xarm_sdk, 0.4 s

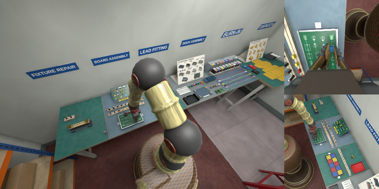R 408 50 858, -1 0 -100, -100 6 0, 15. Base. Camera 44 159 1742, 55 -26 -79, -43 -90 0
arm.set_servo_cartesian([408.4, 50.0, 857.6, 179.7, -0.1, -93.6])
arm.set_gripper_position(98)
base.move(0.0, 0.0, 0.0)

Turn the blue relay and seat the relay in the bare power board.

arm.set_servo_cartesian([408.1, 51.2, 856.1, 179.7, -0.2, -93.5])
arm.set_gripper_position(62)
base.move(-0.1, 0.0, 0.0)
